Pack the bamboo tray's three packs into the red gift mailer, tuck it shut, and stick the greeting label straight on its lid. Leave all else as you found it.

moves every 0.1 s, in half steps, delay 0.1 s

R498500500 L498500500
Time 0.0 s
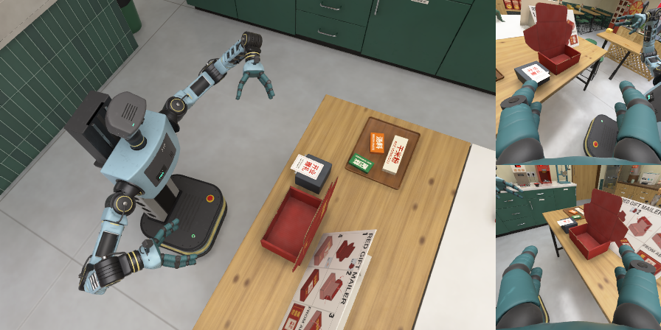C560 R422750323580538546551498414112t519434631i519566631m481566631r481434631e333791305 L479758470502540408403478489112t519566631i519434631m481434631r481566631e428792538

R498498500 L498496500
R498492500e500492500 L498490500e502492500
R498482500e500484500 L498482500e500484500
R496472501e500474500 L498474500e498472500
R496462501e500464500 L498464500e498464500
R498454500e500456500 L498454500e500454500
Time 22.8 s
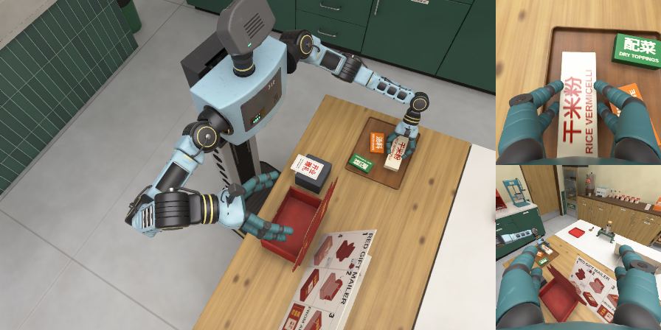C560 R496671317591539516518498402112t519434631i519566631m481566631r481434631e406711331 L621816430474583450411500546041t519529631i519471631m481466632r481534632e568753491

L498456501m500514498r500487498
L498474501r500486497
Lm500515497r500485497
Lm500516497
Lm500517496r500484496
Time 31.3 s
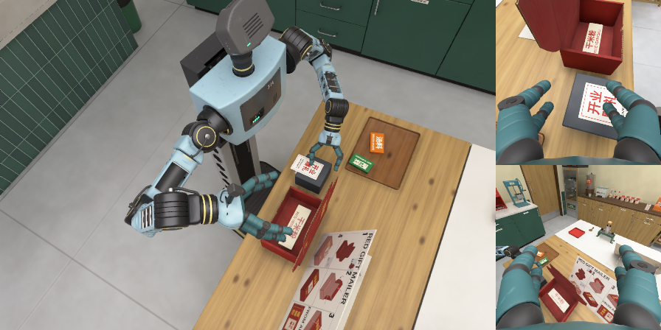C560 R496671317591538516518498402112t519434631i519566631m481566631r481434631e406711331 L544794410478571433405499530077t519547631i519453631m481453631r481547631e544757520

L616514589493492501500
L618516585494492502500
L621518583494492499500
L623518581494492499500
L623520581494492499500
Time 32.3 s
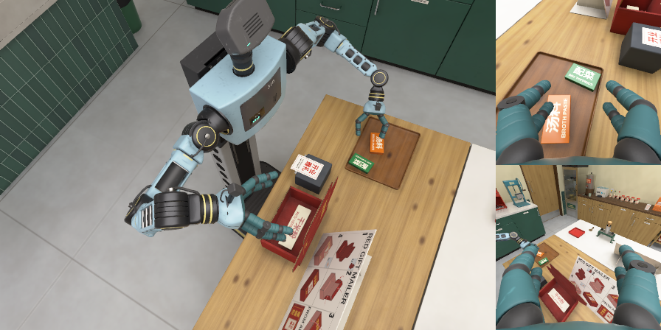C560 R496671317591538516518498402112t519434631i519566631m481566631r481434631e406711331 L595802446484565425402499521077t519547631i519453631m481453631r481547631e547742532

L559510540
L531506524
L514502512
hold
hold
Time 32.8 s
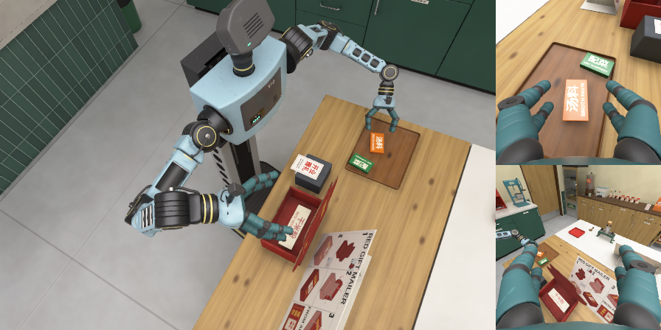C560 R496671317591539516518498402112t519434631i519566631m481566631r481434631e406711331 L605803452485564424402499519077t519547631i519453631m481453631r481547631e550744529

hold
L500518490500500497500
L500538480500502497500
L498552471
L498554471
L496550475
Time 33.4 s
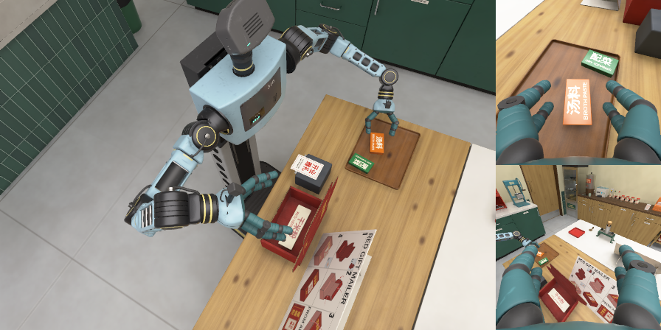C560 R496671317591539516518498402112t519434631i519566631m481566631r481434631e406711331 L605809449485564425402500519077t519547631i519453631m481453631r481547631e551747526

L497542480
L496536482
L496530485
L495520491
L498510497
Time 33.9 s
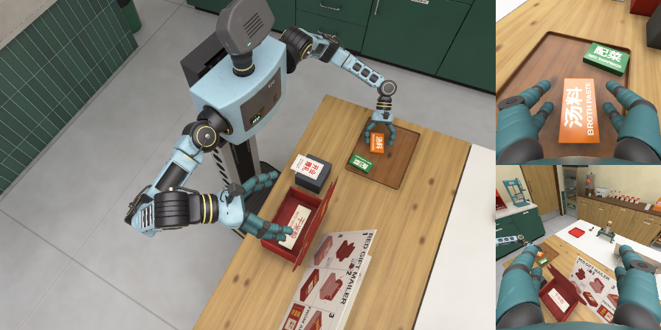C560 R496671317591539516518498402112t519434631i519566631m481566631r481434631e406711331 L605818444485564425402500520077t519547631i519453631m481453631r481547631e551753520

hold
Lt500494500i500506500m500507500r500493500
Lt500488500i500512500m500513500r500487500
Lt500488500i500512500
Lt500489500i500512500m500512500r500488500
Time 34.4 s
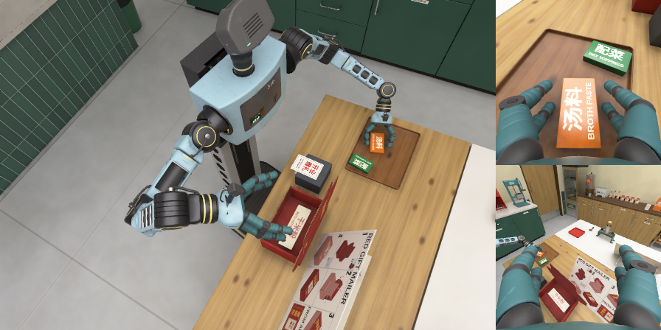C560 R496671317591538516518498402112t519434631i519566631m481566631r481434631e406711331 L605819444485564425402500519068t519541631i519458631m481458631r481543631e551754519

Lt500496500i500506500m500506500r500493500
Lt500488498i500519497m500520497r500480497
Lt500480494i500531490m500533490r500466490
Lt500476492i500536486m500540485r500459485
Lt500507502i500490502m500502500r500496500
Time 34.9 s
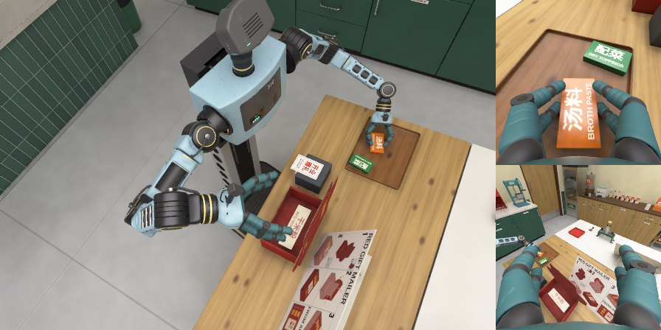C560 R496671317591538516518498402112t519434631i519566631m481566631r481434631e406711331 L605819444485564425402500519027t519523629i519480629m481468631r481534631e551754519

Lm500503500r500495500
L498498501r500494500
L498486501m500505500r500493500
L498470501m500506500r500492500
L500450503m500508499r500492499
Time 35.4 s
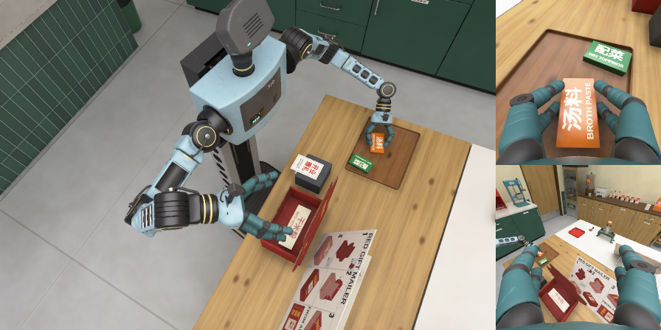C560 R496671317591539516518498402112t519434631i519566631m481566631r481434631e406711331 L605819444485564425402500519041t519529631i519472631m481466632r481534631e551753519

L498442501m500509499r500491499
L498446501m500510499r500491499e507470522
L498458501m500511498r500490498
L498474501r500489498
Lm500512498
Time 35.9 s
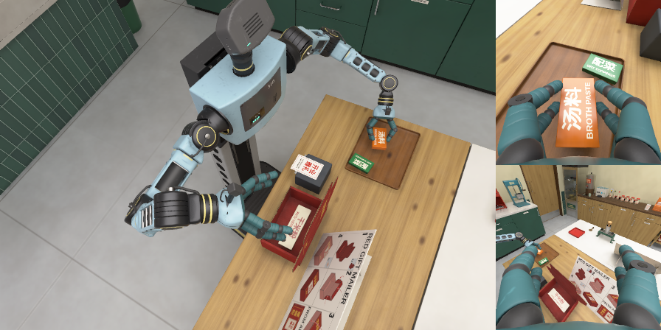C560 R496671317591538516518498402112t519434631i519566631m481566631r481434631e406711331 L605808444486565425402500519043t519530631i519470631m481466632r481533632e552748524

Lm500513498r500488498
hold
Lm500514497r500487498
L496498501500502500500m500515497r500486497
L480490490500504500500
L458480479500508500500m500516497r500485497
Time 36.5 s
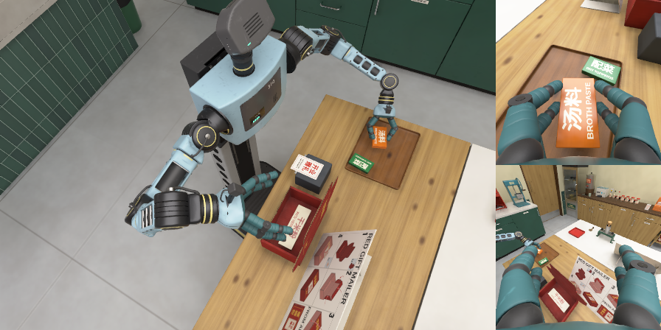C560 R496671317591539516518498402112t519434631i519566631m481566631r481434631e406711331 L604807444485564425402500520043t519530631i519470631m481466631r481534632e552747525

L429468464500514500500r500484497
L406458452500518500500m500517497
L390452441499520498500m500518496r500483496
L381450433500520500500r500482496
L377458429500516500500m500519496e508484507
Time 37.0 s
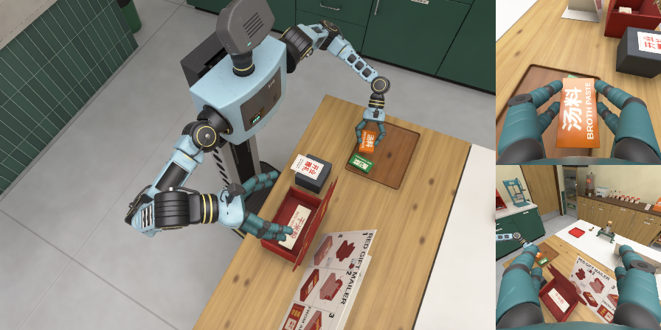C560 R496671317591539516518498402112t519434631i519566631m481566631r481434631e406711331 L587799434478565427405501530043t519530631i519470631m481467631r481533631e550744529

L377464424498512501500r500481496e513492497
L377474419498508501500m500520496e512510486
L379480417m500521495r500480495
L379482414498504501500
L381482413m500522495r500479495
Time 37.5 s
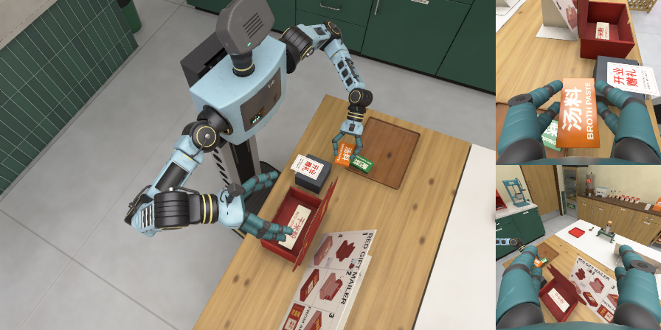C560 R496671317591539516518498402112t519434631i519566631m481566631r481434631e406711331 L560794416472565430407501537043t519530631i519470631m481467631r481533631e552743527

L381484413r500478495
L379484412m500523495
L379484412498502501500m500524494r500477495
L383484409
L390488403499504498500m500525494r500476494
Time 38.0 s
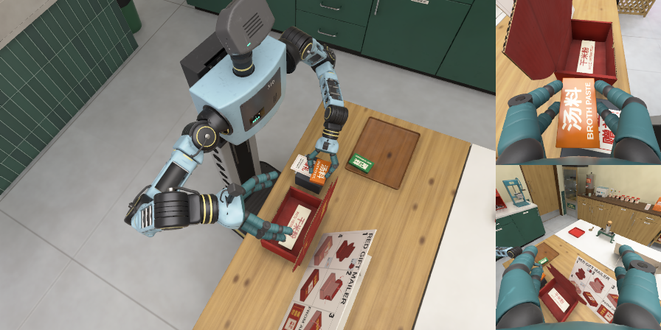C560 R496671317591539516518498402112t519434631i519566631m481566631r481434631e406711331 L534791396471565430408500538043t519530631i519470631m481467631r481533631e547760513

L402496392499506498500
L420504379500510500500m500526493r500475494
L436512370500512500500
L449516367500512500500m500527493r500474493
L455522372498512501500
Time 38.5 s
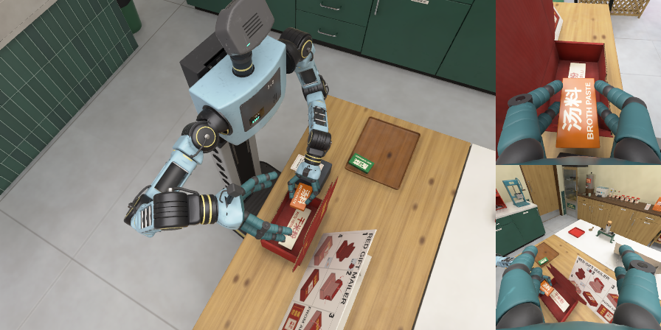C560 R495671317591539516518498402112t519434631i519566631m481566631r481434631e406711331 L516792370467565432410500544043t519530631i519470631m481467631r481533631e539773486

L465536398497510500500m500528493r500473493
L474554429499508498500m500528492r500472493
L487572464m500529492
L496580488r500471492
L500574500m500530492
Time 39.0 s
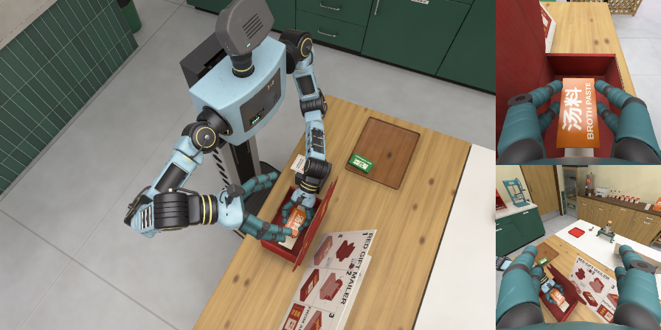C560 R495671317591539516518498402112t519434631i519566631m481566631r481434631e406711331 L509803352463565434413500549043t519530631i519470631m481467631r481533631e535773465

L501560504m500530491r500470492
L500546503m500531491
L500534503t500507500i500493500m500525493r500476494
L500520503t500512500i500488500m500519496r500481496
Lm500517496r500483496
